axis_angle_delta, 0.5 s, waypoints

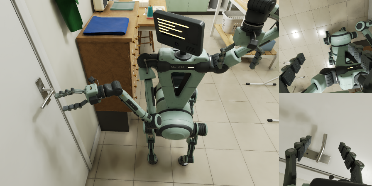R 455 -567 1022, 34 -94 -7, 13 -2 99, 80. L 356 164 1152, 0 0 -100, 0 -100 0, 116. Camera 998 -186 1582, -74 -5 -67, -6 100 -2

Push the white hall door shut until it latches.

right position: 0.0 0.2 0.0; rotation: 0.78 0.52 -0.36 0.4
left position: 0.0 0.0 0.0
